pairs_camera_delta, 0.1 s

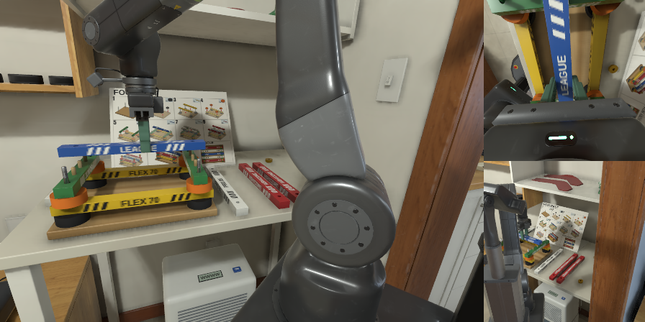R -228 -37 554, -4 95 30, -34 -29 89, 29. Base. Camera 286, 4 -95 -30

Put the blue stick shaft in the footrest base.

position x=+0 y=+4 z=+1 grip=-28 | base forward=+0 left=+0 turn_left=+0.0
